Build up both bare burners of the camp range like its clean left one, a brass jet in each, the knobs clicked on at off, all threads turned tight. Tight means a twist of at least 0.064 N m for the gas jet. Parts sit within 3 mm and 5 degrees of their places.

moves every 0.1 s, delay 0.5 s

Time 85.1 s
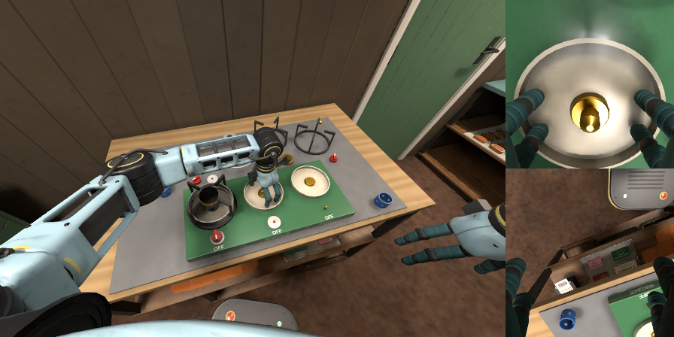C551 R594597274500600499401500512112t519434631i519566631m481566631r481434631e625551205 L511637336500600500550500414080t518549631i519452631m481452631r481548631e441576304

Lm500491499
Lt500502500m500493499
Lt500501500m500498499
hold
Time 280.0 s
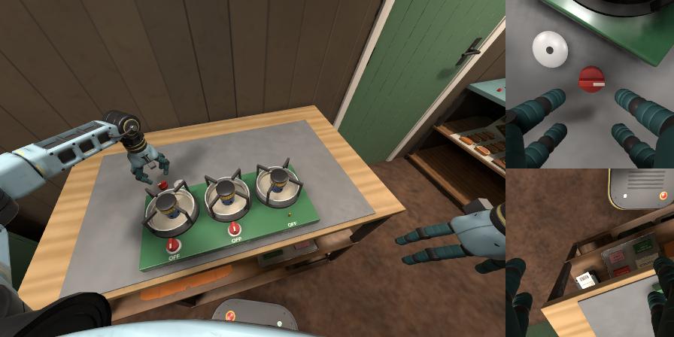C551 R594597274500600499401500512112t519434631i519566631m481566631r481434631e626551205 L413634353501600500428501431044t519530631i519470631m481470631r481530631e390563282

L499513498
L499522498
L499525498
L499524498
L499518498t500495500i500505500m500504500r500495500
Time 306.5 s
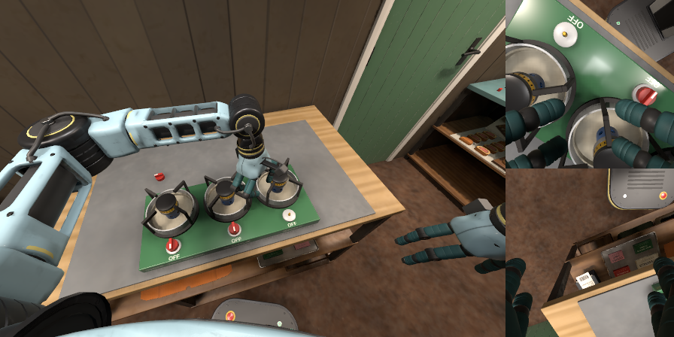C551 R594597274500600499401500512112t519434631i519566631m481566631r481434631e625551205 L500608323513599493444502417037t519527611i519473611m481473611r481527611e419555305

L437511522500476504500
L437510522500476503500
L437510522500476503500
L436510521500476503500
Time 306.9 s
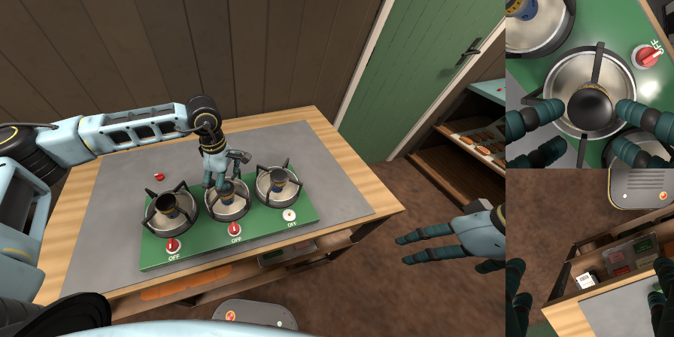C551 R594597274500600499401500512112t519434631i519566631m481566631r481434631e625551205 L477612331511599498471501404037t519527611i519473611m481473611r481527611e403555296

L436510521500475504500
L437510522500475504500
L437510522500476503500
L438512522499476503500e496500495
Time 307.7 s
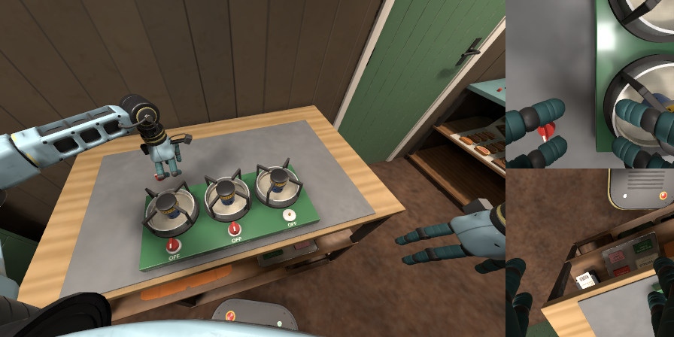C551 R594597274500600499401500512112t519434631i519566631m481566631r481434631e626551205 L432619347505600501531499405037t519527611i519473611m481473611r481527611e389556283

L479530507501492502500
L492521503
L498510500501499501500
hold
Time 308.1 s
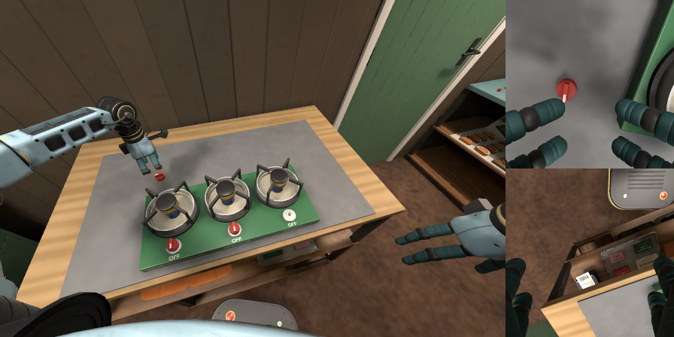C551 R594597274500600499401500512112t519434631i519566631m481566631r481434631e626551205 L411626355502600499556498417037t519527611i519473611m481473611r481527611e390557283

hold
hold
hold
hold
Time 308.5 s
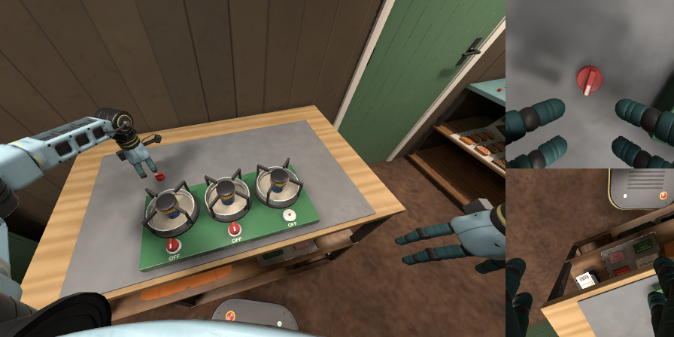C551 R594597274500600499401500512112t519434631i519566631m481566631r481434631e626551204 L406635357500600500562500421037t519527611i519473611m481473611r481527611e391560284

L501500500
L502500500
hold
L501499499
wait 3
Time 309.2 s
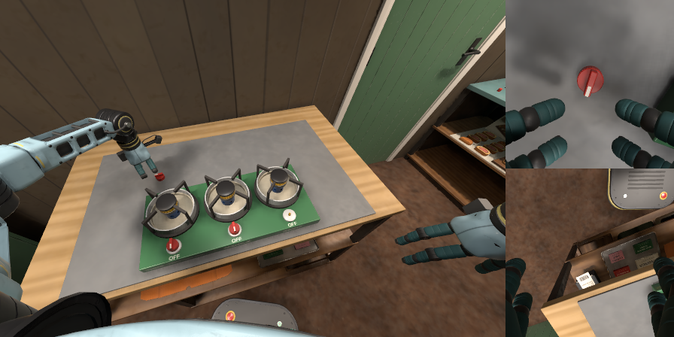C551 R594597274500600499401500512112t519434631i519566631m481566631r481434631e626551205 L406635357500600500562500421037t519527611i519473611m481473611r481527611e391560285

Lt500503503i500497503m500497503r500503503
Lt500518511i500481511m500481511r500519511
Lt500538513i500455512m500455512r500545512
Lt500553504i500445504m500445504r500555504
Lt500548493i500452494m500452494r500548494
Lm500472490r500528490
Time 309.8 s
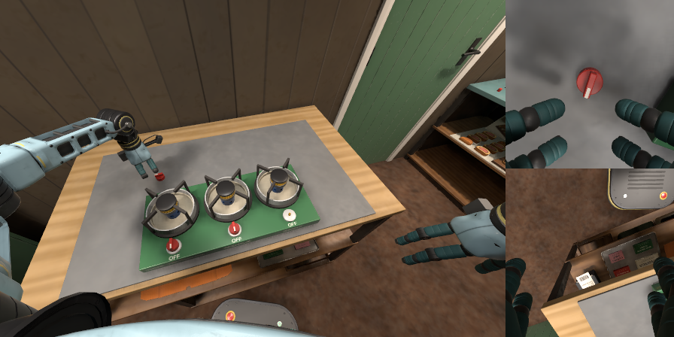C551 R594597274500600499401500512112t519434631i519566631m481566631r481434631e626551205 L406635357500600500562500421038t519528612i519473612m481473612r481527612e391560285

Lt500513491i500484490m500485490r500515490
hold
hold
L500500499t500488507i500513508m500513508r500487508
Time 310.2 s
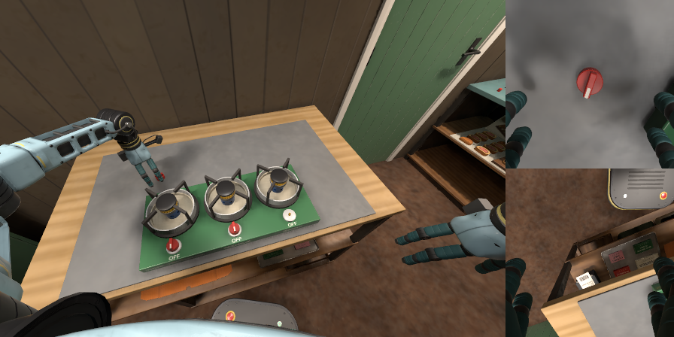C551 R594597274500600499401500512112t519434631i519566631m481566631r481434631e626551205 L406635357500600500562500421112t519581622i519421622m481421623r481579622e391560285

L500501499t500487509
L500502499t500487508i500513508m500513508r500487508
L500502499t500488508i500512508m500512508r500489507
L500502499t500489507i500511507m500511507r500487508
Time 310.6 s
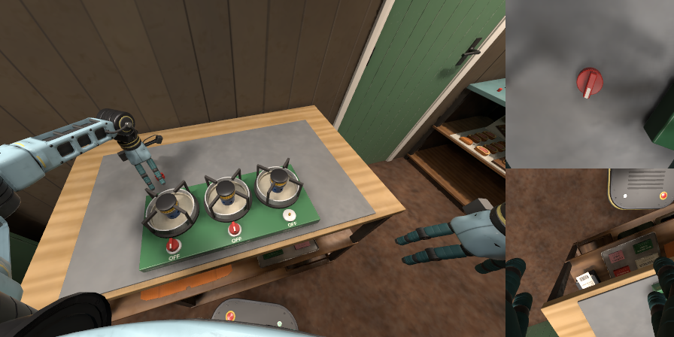C551 R594597274500600499401500512112t519434631i519566631m481566631r481434631e626551205 L406635357500600500562500421112t519593614i519407614m481407614r481592615e391560285

L500502499t500488507i500512507m500512507r500488507
Lt500487504i500513505m500513505r500488505
L500502499t500488502i500512503m500512503r500489502
Lt500488501i500509502m500509502r500489501
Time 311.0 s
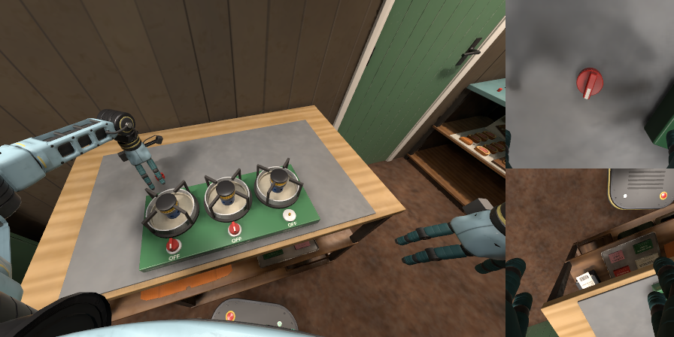C551 R594597274500600499401500512112t519434631i519566631m481566631r481434631e626551205 L406635357500600500562500421112t519578624i519421623m481421623r481578624e392560285

L500503499t500488500i500514501m500514501r500487500
L500506499t500488500i500513500m500513500r500488500
L500511499t500488500i500512500m500512500r500488500
L500516499t500488500i500511500m500512500r500488500
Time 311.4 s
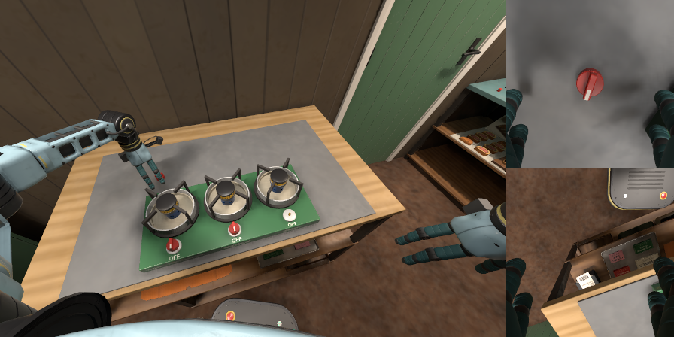C551 R594597274500600499401500512112t519434631i519566631m481566631r481434631e626551205 L406636357500600500562500421110t519562631i519436630m481435630r481564631e392560285

L500518499t500488500i500512500m500512500r500488500
L500517499t500488500i500512500m500512500r500488500
L500513499t500494500i500512500m500512500r500488500
L500508499t500495500i500511500m500511500r500495500
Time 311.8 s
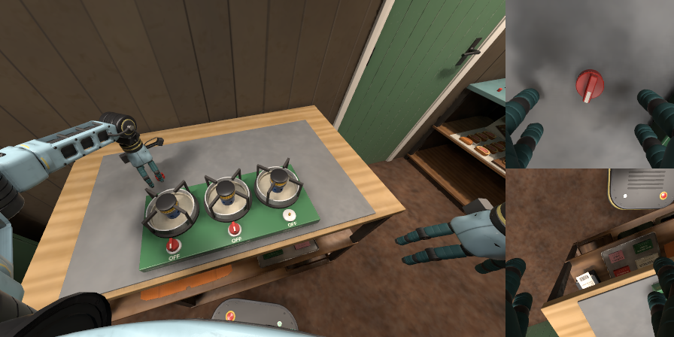C551 R594597274500600499401500512112t519434631i519566631m481566631r481434631e626551205 L406639357500600500562500421081t519547631i519450631m481449631r481550631e392561285

Lt500497500i500505500m500505500r500495500
Lt500499500i500501500m500501500r500499500
Lt500495499i500506499m500506499r500492499
Lt500495500i500505500m500505500r500495500
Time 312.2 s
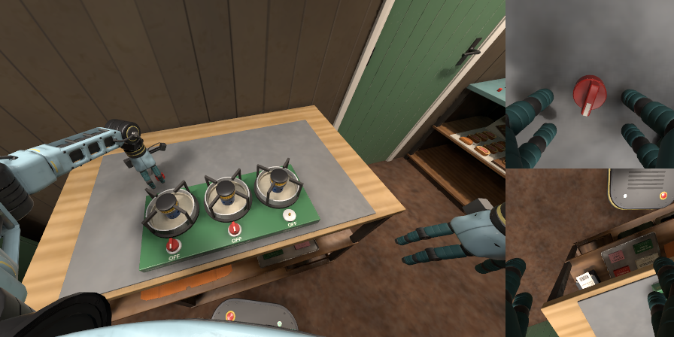C551 R594597274500600499401500512112t519434631i519566631m481566631r481434631e626551205 L406645357500600500562500421055t519534631i519463631m481463631r481536631e394564286

Lt500495500i500505500m500505500r500495500
Lt500496500i500505500m500504500r500496500
Lt500495500i500505500m500505500r500495500
Lt500495500i500505500r500495500
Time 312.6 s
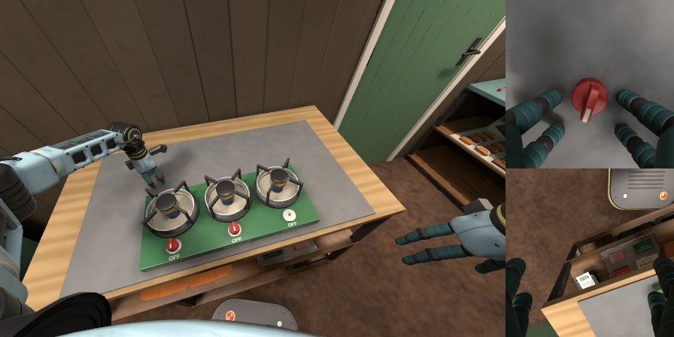C551 R594597274500600499401500512112t519434631i519566631m481566631r481434631e626551205 L406646357500600500562500421044t519529631i519470631m481470631r481530631e394564286

Lt500495500i500505500m500505500r500495500
Lt500495500i500505500m500504500r500495500
Lt500501500i500500499m500504500r500495500
Lm500504500r500495500
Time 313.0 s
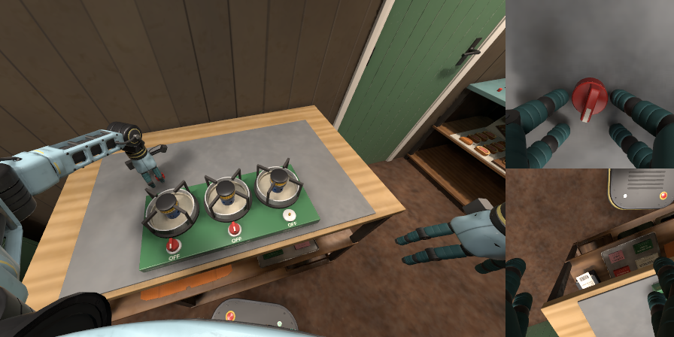C551 R594597274500600499401500512112t519434631i519566631m481566631r481434631e626551205 L406646357500600500562500421034t519525631i519475631m481474631r481526631e394564286

Li500500499m500504500r500495500
Lm500504500r500495500
Li500499500m500504500r500495500
Lm500504500r500495500
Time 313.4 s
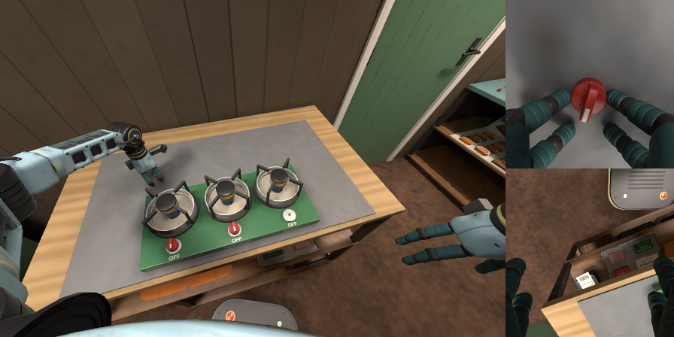C551 R594597274500600499401500512112t519434631i519566631m481566631r481434631e626551205 L406646357500600500562500421029t519522631i519476632m481479631r481520631e394564286

Lm500504500r500495500
Lm500504500r500495500
Lm500504500r500495500
Lm500499500r500495500
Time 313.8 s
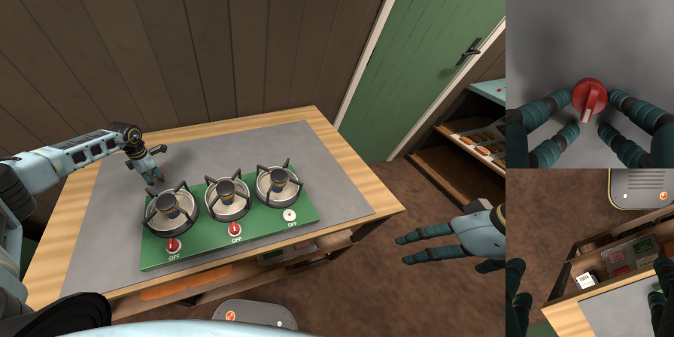C551 R594597274500600499401500512112t519434631i519566631m481566631r481434631e626551205 L406646357500600500562500421031t519523631i519476631m481484631r481514631e394564286

Lr500495500
Lt500495499i500506499m500506498r500495498
Lt500495500i500504500m500504500r500498500
Lt500498500i500501500
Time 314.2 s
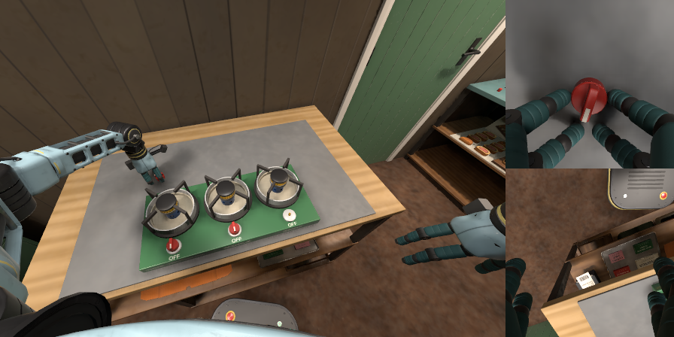C551 R594597274500600499401500512112t519434631i519566631m481566631r481434631e626551205 L406646357500600500562500421032t519523631i519475631m481488631r481509631e394564286

Lt500501500i500499500m500503501
Li500499500m500504500
Lm500505500
Lt500496499i500505499m500505498r500494498
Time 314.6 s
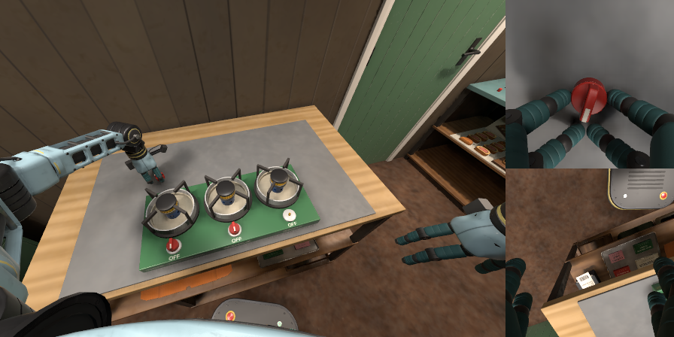C551 R594597274500600499401500512112t519434631i519566631m481566631r481434631e626551205 L406646357500600500562500421029t519521631i519476631m481490630r481504630e394564286

Lt500491498i500513497m500512494r500487494
Lt500486496i500520494m500518490r500480489
L500497499m500518490r500481489
L501487498500499500500t500487496i500520493m500519490r500480489
L502475498
L508460496500497500500
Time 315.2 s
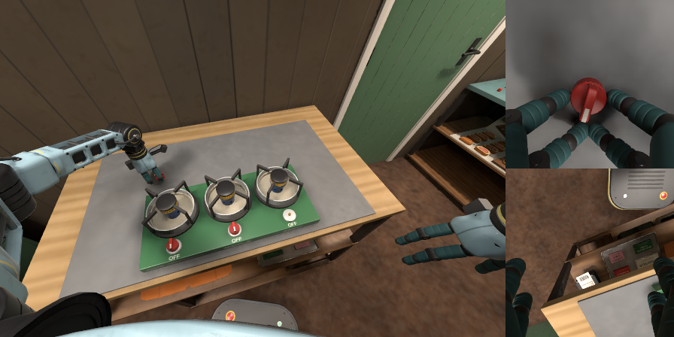C551 R594597274500600499401500512112t519434631i519566631m481566631r481434631e626551205 L406646357500600500562500421028t519520631i519476631m481493631r481505631e394564286

L515450493500495500500r500481489
L525446489500492500500
L535448486500489499500
L545455482499486499500
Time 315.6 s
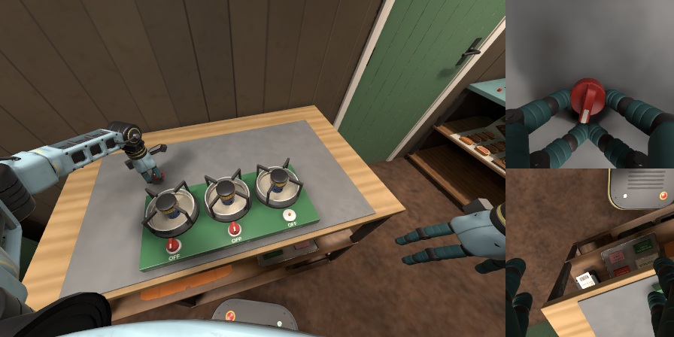C551 R594597274500600499401500512112t519434631i519566631m481566631r481434631e626551204 L406643357500600500562500422026t519519631i519477631m481493631r481504631e393563285

L552461480499483499500e501487503
L556469478499481500500
L559475477499481500500
L561481476499480499500
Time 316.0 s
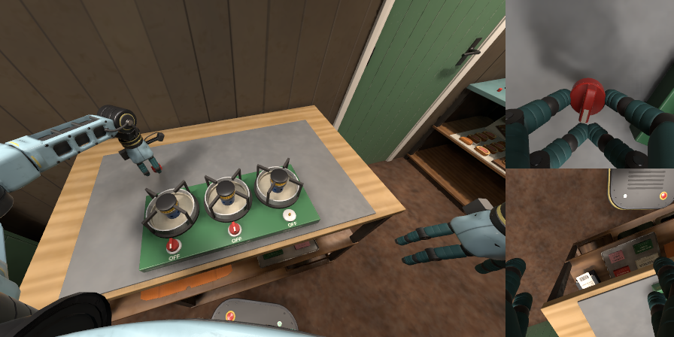C551 R594597274500600499401500512112t519434631i519566631m481566631r481434631e626551205 L412626355500600501567501426026t519519631i519477631m481493631r481504631e389557282

L562484476499480499500
L563488475499480499500
L563491475499480499500
L563494475499480499500
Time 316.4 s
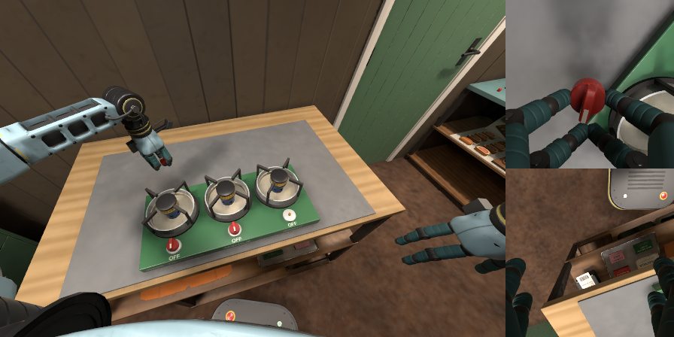C551 R594597274500600499401500512112t519434631i519566631m481566631r481434631e626551205 L430613348500600501581501442026t519519631i519477631m481493631r481504631e390553283

L563495475500479499500e531497526
L563497475500479500500
L563498475500480500500
L563500475499480499500
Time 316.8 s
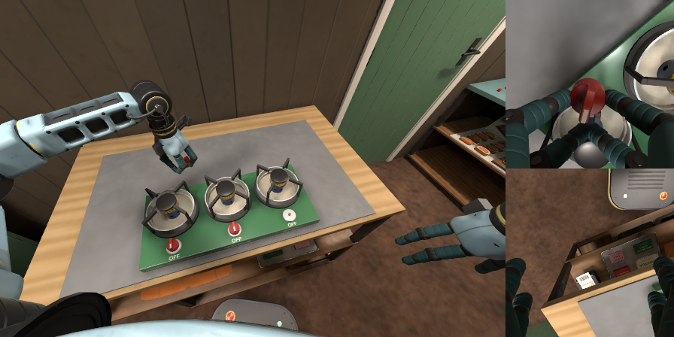C551 R594597274500600499401500512112t519434631i519566631m481566631r481434631e626551205 L452608340500600501593500463026t519519631i519477631m481493631r481504631e396553290

L562502475500480499500
L562503475500479499500
L562505475500479499500
L562507475500480499500
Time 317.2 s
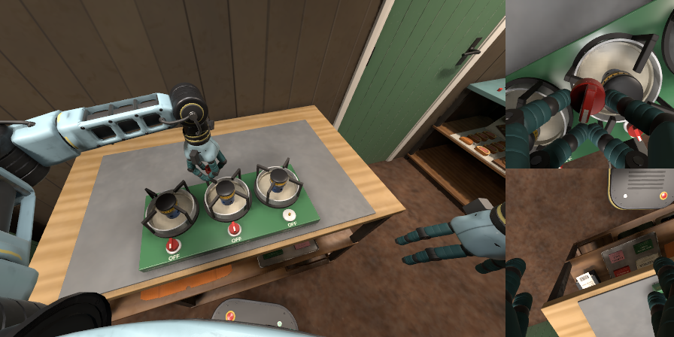C551 R594596274500600499401500512112t519434631i519566631m481566631r481434631e626551205 L475606331499600501599501488026t519519631i519477631m481493631r481504631e408552299

L561510476500480499500
L560514476500480499500
L558519477501481499500
L553527479501482499500
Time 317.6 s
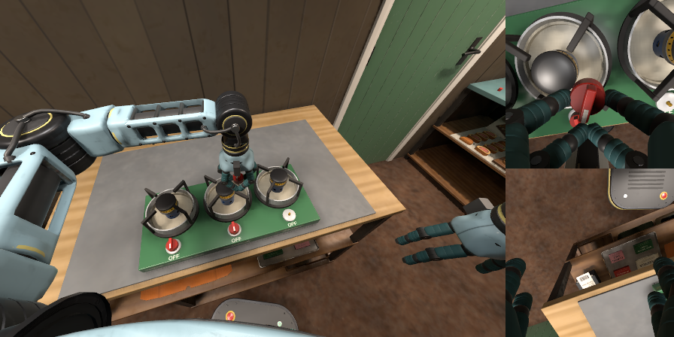C551 R594596274500600499401500512112t519434631i519566631m481566631r481434631e625551205 L498607322499600500599501513026t519519631i519477631m481493631r481504631e426553307

L545534482501485499500
L531537487500489498500
L517534493501494498500
L506523497
